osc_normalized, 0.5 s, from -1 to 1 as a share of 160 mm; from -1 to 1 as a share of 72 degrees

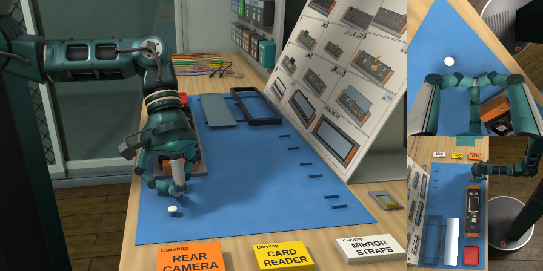R 312 55 10, 0 0 -100, -71 71 0, 9, tips 0 -12 136, 11 6 137, -12 7 137. Base. Camera 594 -423 370, -37 83 -41, 92 40 -2

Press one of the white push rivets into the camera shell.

[-0.032, 0.095, 0.270, 0.000, -0.001, 0.003, 1.00, 0.000, 0.000, 0.000, 0.000, 0.000, 0.000, 0.006, 0.000, -0.001, 0.000, 0.000, 0.000]
